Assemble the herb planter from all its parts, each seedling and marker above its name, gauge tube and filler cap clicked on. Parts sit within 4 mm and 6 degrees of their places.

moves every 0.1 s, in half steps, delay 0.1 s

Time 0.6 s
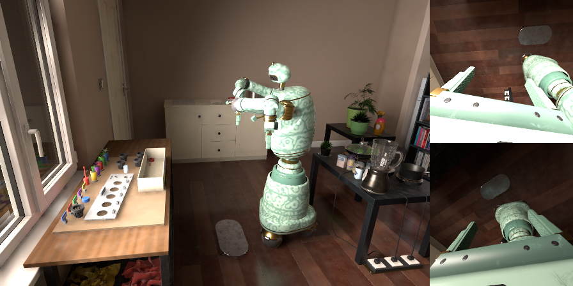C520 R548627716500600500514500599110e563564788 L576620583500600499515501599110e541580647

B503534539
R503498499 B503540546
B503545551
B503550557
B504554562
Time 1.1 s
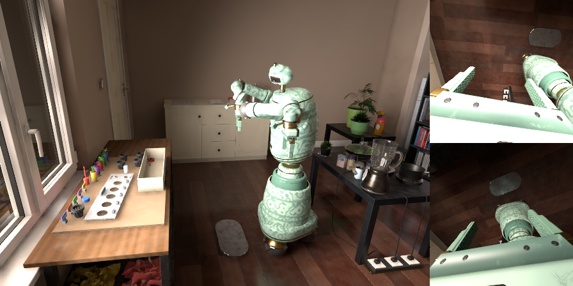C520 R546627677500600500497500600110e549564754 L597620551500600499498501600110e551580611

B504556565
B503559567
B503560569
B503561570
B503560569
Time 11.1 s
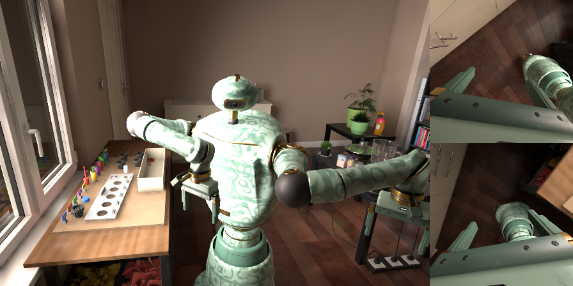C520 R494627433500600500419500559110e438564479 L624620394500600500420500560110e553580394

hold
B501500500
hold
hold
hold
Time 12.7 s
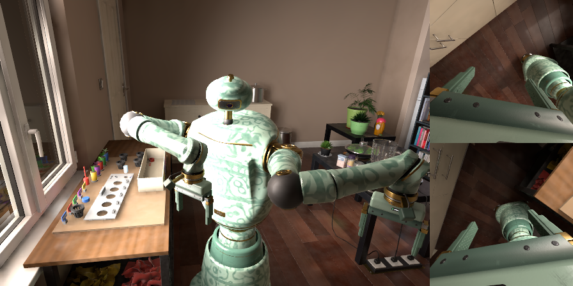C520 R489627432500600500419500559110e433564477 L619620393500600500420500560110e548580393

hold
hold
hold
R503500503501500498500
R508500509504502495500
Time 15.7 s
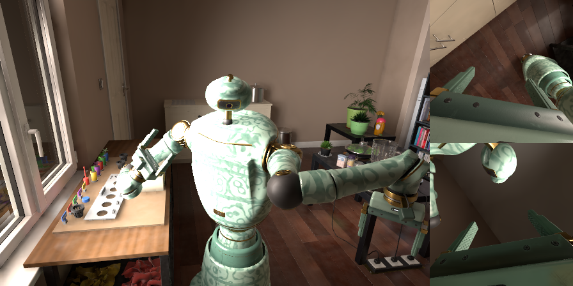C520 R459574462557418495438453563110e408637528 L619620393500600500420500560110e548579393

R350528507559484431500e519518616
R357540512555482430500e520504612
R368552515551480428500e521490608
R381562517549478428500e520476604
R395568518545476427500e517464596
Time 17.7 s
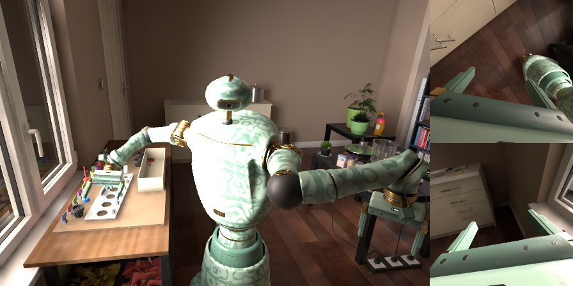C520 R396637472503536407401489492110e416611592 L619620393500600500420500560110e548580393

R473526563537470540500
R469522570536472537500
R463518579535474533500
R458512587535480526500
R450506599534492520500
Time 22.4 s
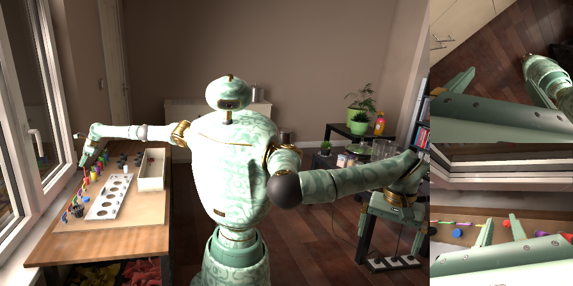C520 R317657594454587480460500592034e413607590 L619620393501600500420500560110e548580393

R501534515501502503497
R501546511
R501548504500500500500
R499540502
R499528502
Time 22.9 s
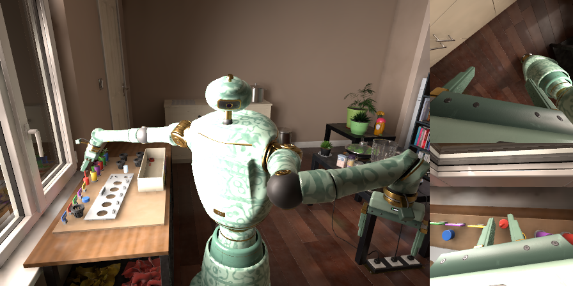C520 R317667596454586481461499592028e412610588 L619620393501600500420500560110e548580393

R500514500
R502504501500500500497
R502500501500500500497
R500498500500500500475
hold
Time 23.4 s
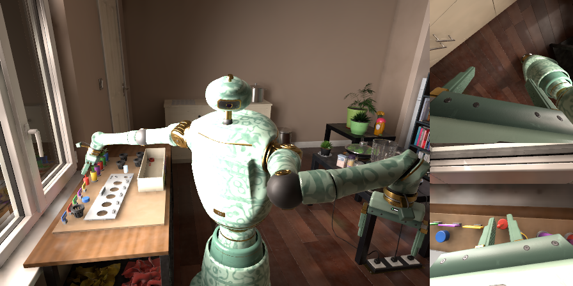C520 R317671596454586481461499592025e411612587 L619620393501600500420500560110e548580393

hold
hold
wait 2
R502480501
R503460499
R509442497498504499500
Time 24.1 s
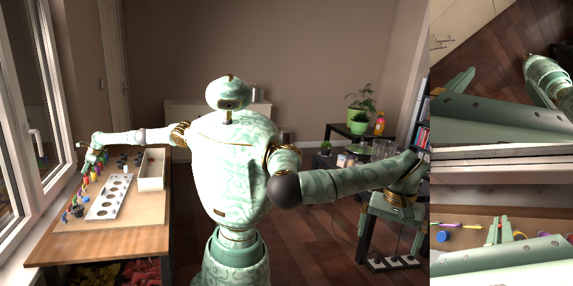C520 R317670596454586481461499592005e412611587 L619620393501600500420501560110e548580392

R521430494498508499500
R540432492500512500500
R559442492500514500500
R577462498500516500500
R582488506498516499500e582522546
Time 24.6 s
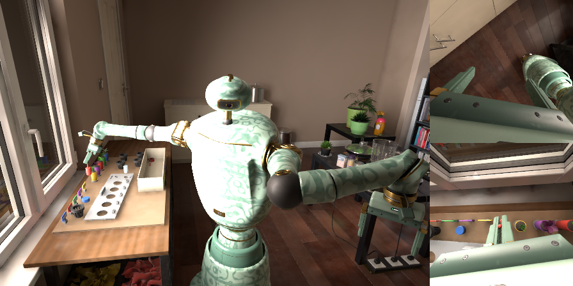C520 R326653594452586485469499595005e424611599 L619620393501600500420501560110e548580393

R565520526498516499500e565520532
R535544547499514497500
R500552563499516497500
R473544569500516500500
R468528559500512500500
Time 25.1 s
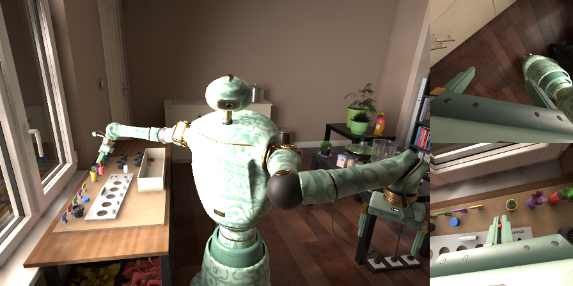C520 R338658604451587492484500599005e437616606 L619620393501600500420500560110e548580392

R472514546502510501500
R485504527
R495500509
hold
hold
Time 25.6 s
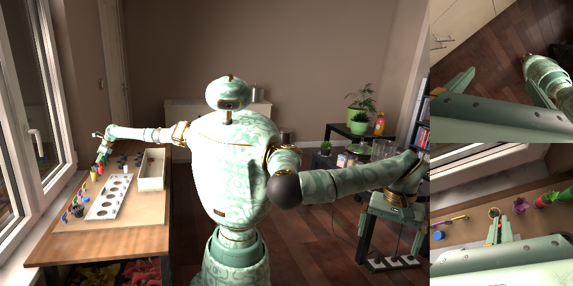C520 R332662614450587496491499600005e430615602 L619620393500600500420500560110e548580392

R500496500 L500496500
R500484500497500501500e501494498 L501484503e503484505
R500468500e501484498 L503466503e503468511
R501454503e500472500 L503454503e504458514
R502450501e499470502 L502450501499500502500e504456514
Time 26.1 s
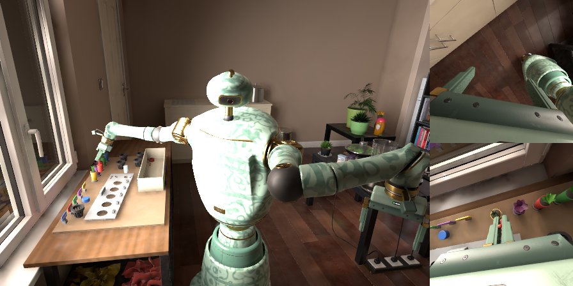C520 R332657614450586495491500600005e430614602 L619615394500600500420500560110e548576394

R501454498e500470500 L500456500e502460513
R500454500e498468499 L500456500500500500500e502462513
R501458503e498466499 L502458501e500464513
R500458500e497464501 L502458501e500462513
R501462498e498466499 L500462500e498466512
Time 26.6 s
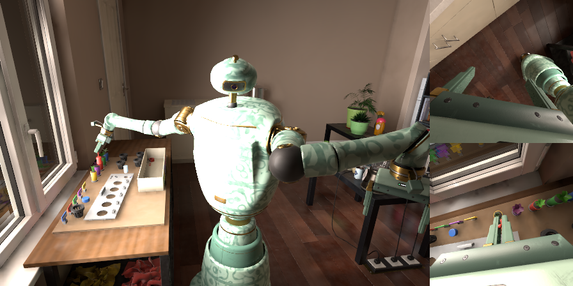C520 R332644614450586495491500600005e430605602 L619602394500600500420500560110e549564397

R500468500e499470497 L499470497e498472512
R500480500e497480495 L499482497501500498500e497484508
R500494500503500499500e497494495 Le499496504
hold
hold
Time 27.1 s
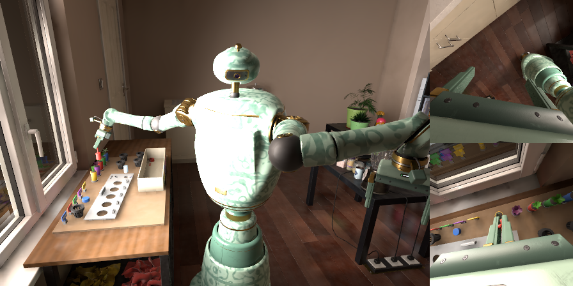C520 R332639614450587496491499600005e430598602 L619597393501600500420501560110e548559400

hold
hold
R522496524498512499500
R544494550498522499500
R561490571500528500500
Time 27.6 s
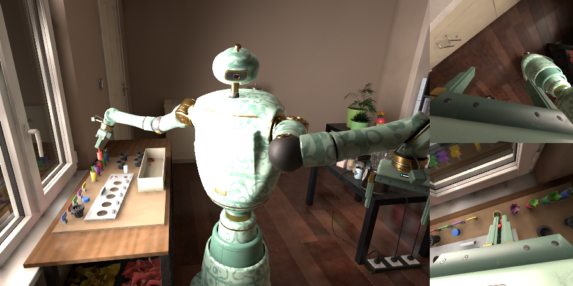C520 R335638617450587498497500600005e431599603 L619597393501600500420501560110e548559400

R568486580500534500500
R572482581500536500500
R572482581500536500500
R570482582500536500500
R572482583500536500500
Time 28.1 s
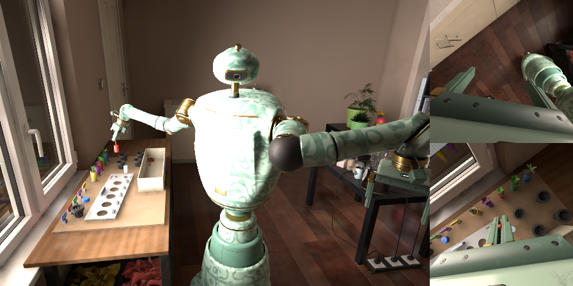C520 R354634639452587514528500596005e446603609 L619597393501600500420501560110e548559400

R572484581500536500500
R574488581500536500500
R574494581501536498500
R572500581501536498500
R572510581500536500500
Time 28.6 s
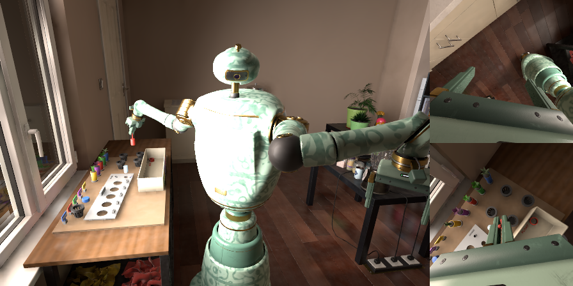C520 R373631661460587529558500581005e457603614 L619597393501600500420501560110e548559400

R571524578500536500500
R565544572500536500500
R558562561502536501500
R544580546502536501500
R530592531500534500500
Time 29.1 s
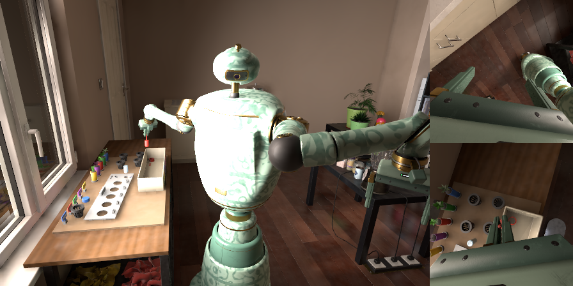C520 R391642681471587541582501557005e463604615 L619597393501600500420501560110e548559400

R516582516500528500500
R506562506501522498500
R502534501
hold
hold
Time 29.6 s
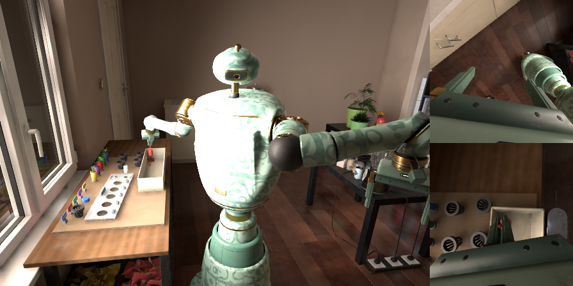C520 R394659684481587546592500539005e459608611 L619597393501600500420501560110e548558400

hold
R504508495511500506500
R508518488522502509500
R512522483524500510500
R509522484522500509500
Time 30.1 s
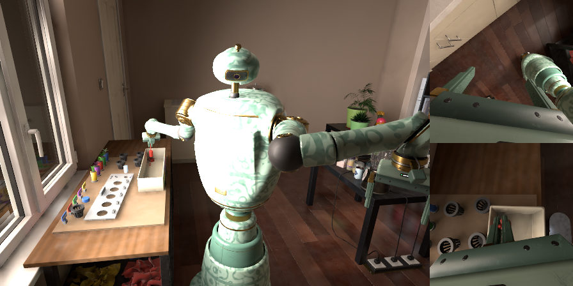C520 R395661682477581554592500539005e464612610 L619597393501600500420501560110e548559400

R503520492515500507500
R498516499
R500508500
R503502499
R503500497
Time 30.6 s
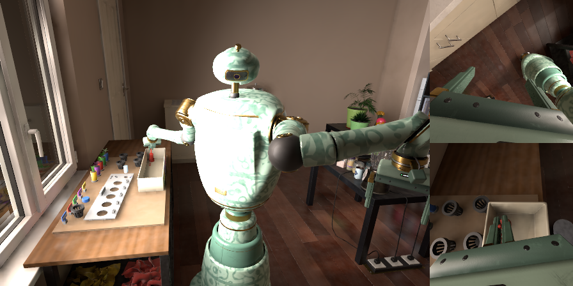C520 R396665681474575561592500539005e470618606 L619597393501600500420501560110e548559400

R502500494
R502500494498500499500
R501502496494500498500
R499504502487500496500
R497506509480500491500
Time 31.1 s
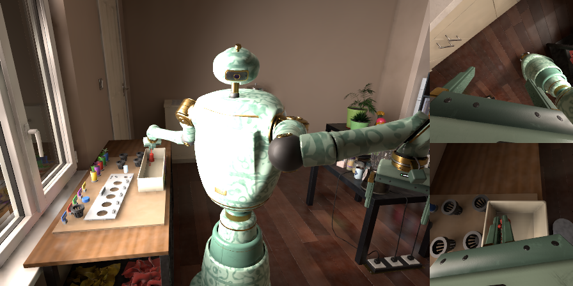C520 R397665680475576560592500539005e470618606 L619597393501600500420501560110e548558400

R492506516474500489500
R492506516476500490500
R494502511485500493500
hold
hold
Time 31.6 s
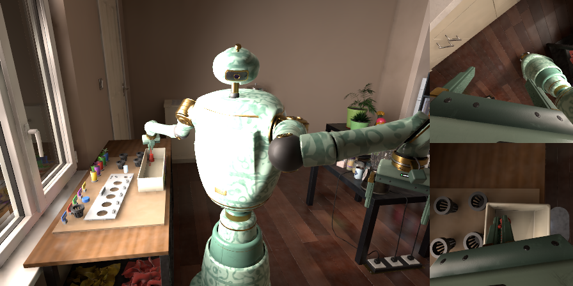C520 R395667683481587545592500539005e459610610 L619597393501600500420501560110e548558400

hold
R500510500
R500520500500500500519
R500514500
hold
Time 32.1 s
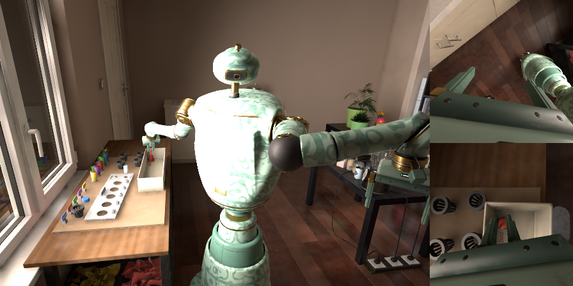C520 R395669683481587545592500539024e458610610 L619597393501600500420501560110e548558400

hold
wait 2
R502478501
R502456501
R500442500
R501434498
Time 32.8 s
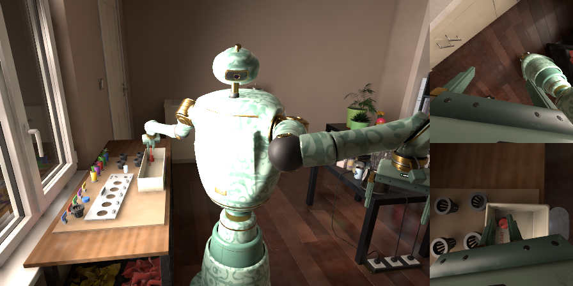C520 R395665683481587545592500539024e459610610 L619597393501600500420501560110e548558400

R502424488496502499500
R502418473494504498500
R501424448492504497500
R500438422489506496500
R497460406489508496500
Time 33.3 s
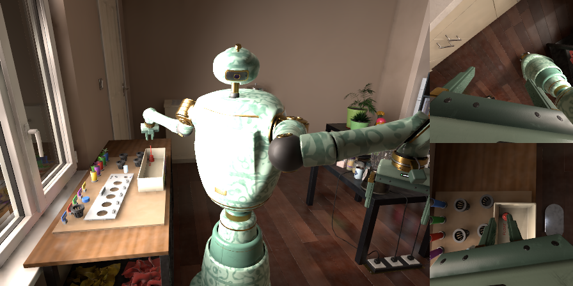C520 R395645677482589543593500537024e463608613 L619597393501600500420501560110e548559400

R492476398489508496503
R488490395487506494500
R487502393487506494503
R483510391487506496500
R479516392487508496503e487512487
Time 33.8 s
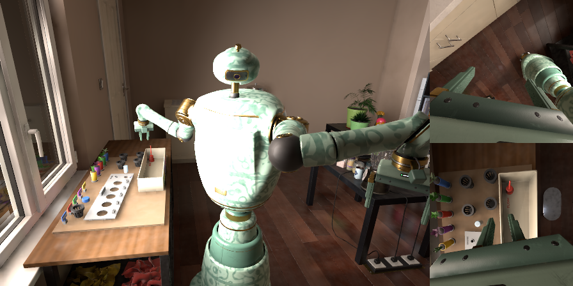C520 R394638650488593535595500531030e463614608 L619597393501600500420501560110e548559400

R476520395487508496500e487502496
R471524396486506498503e489484509
R471530398486506498500e484482510
R470532400487506496504e471492499
R466534400487506496500
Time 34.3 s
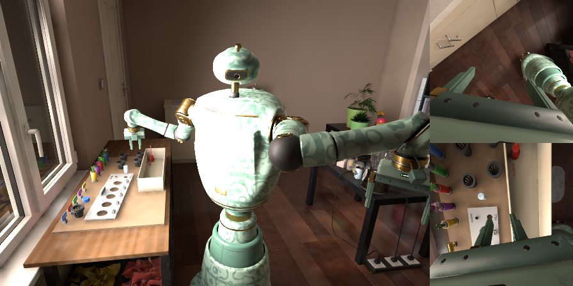C520 R387644621493596526597500525036e459614608 L619597393501600500420501560110e548558400

R461536403488508498500
R459540406488508498500e454510474
R458542410488506498500
R454544411487506500500
R450544414487506500500
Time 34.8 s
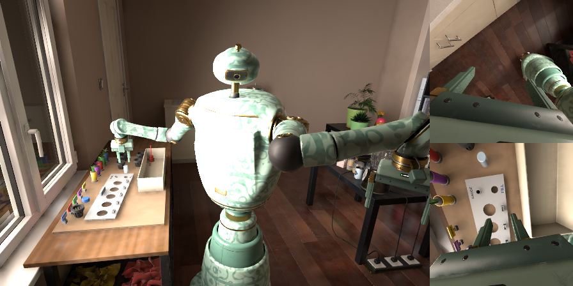C520 R377654595497599516598499519040e447615602 L619597393501600500420501560110e548558400

R449546418487506500500e447518449
R448550422487506500500
R445556425487506500500
R444558433487506500500
R455554451489506501500
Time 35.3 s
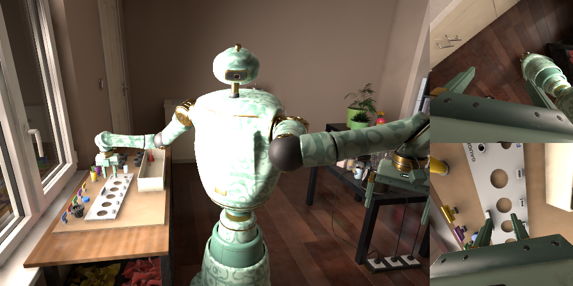C520 R363668573500600506599499513040e433618589 L619597393501600500420501560110e548559400

R470544469493504502500
R484526484
hold
hold
hold
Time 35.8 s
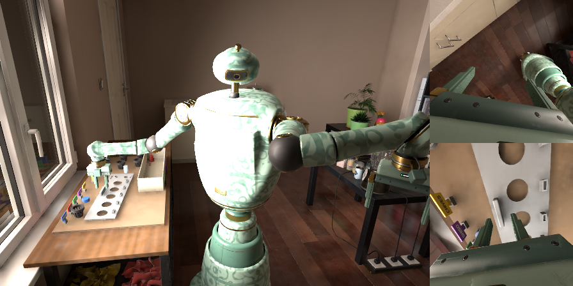C520 R356677565500600501599500510040e427619580 L619597393501600500420501560110e548558400

R496518507498500499497
R492536512498500499494
R494538511
R499530504
R500516500
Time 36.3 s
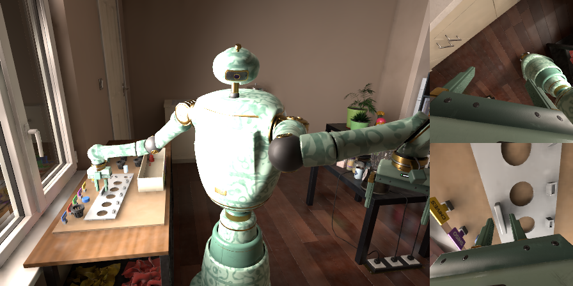C520 R355684567500600500599500510034e426620578 L619597393501600500420501560110e548558400

hold
hold
R500498500500500500466
hold
hold
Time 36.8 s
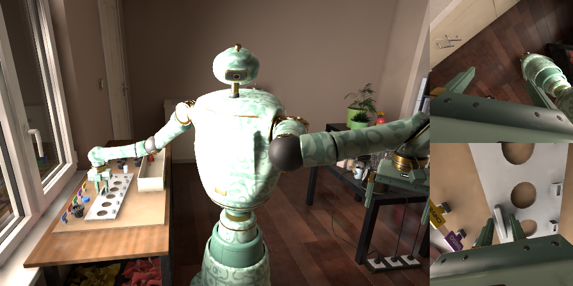C520 R355686567500600500599500510019e426620577 L619597393501600500420501560110e548558400

hold
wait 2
R502486501
R502474501
R499458502
R501442504
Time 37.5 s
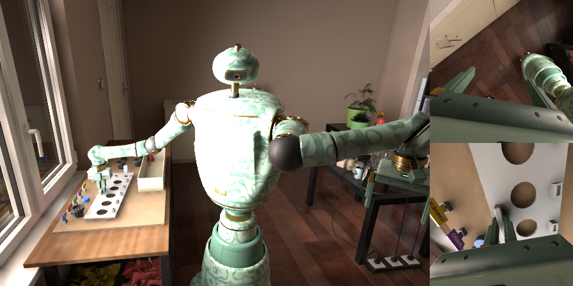C520 R355683567500600500599500510012e426620578 L619597393501600500420501560110e548559400

R505434523
R513432544
R517438564498498499500
R520448580
R521456589501498498500e522486537
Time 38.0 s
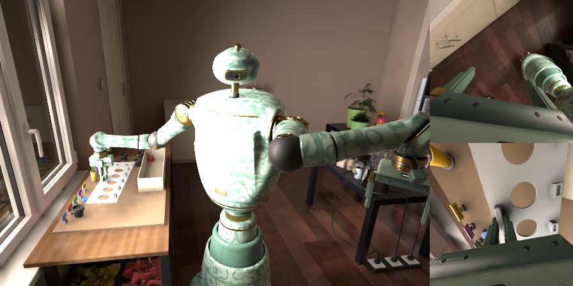C520 R357667576499600499599501511012e429616587 L619597393501600500420501560110e548558400

R522460592e520488530
R524466594503498499500
R525468597
R523472596
R523474596
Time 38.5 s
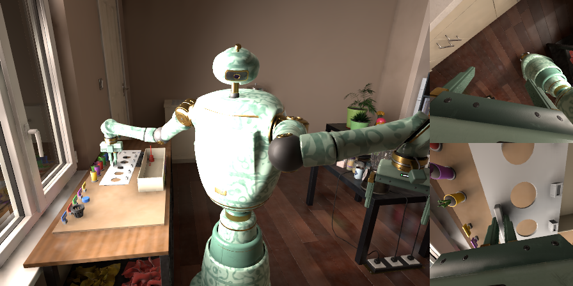C520 R363657601499600499599501513012e435612596 L619597393501600500420501560110e548558400

R525478597503498499500
R524480594
R520488580
R516498560
R508500532
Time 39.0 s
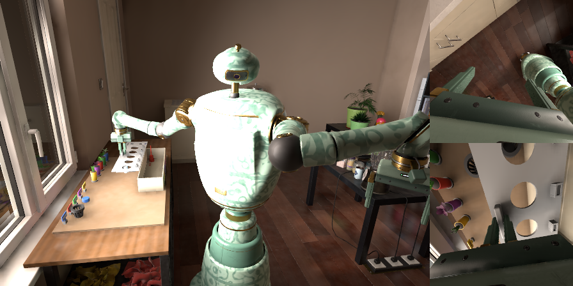C520 R368652625499600499599501514012e436606602 L619597393501600500420501560110e548558400

hold
hold
hold
R534500505501498498500
R566498509499496496500
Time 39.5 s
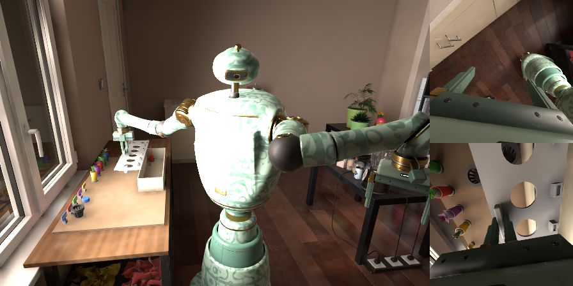C520 R369652629499600500599501514012e436605603 L619597393501600500420501560110e548558400

R587498512
R590498513
R580498512
R565498509
R544502506e538514500
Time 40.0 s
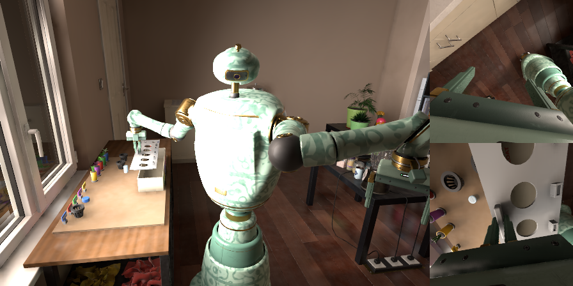C520 R390652633500600500599500515012e455613607 L619597393501600500420501560110e548559400

R528508503e521514494
R513514500
R504518501
R502522501
R500524500502500501500
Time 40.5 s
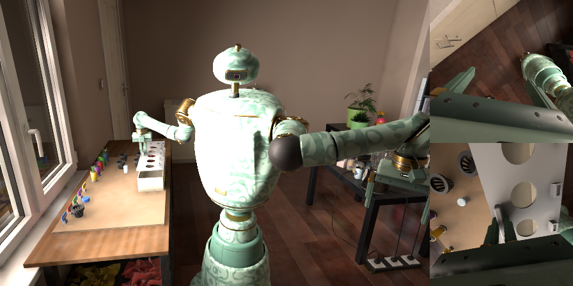C520 R396655633501600500599499515012e461616606 L619597393501600500420501560110e548558400

R497522501503500505500
R496520505503500509500
R496516505502500507500
R499514502
R505506497
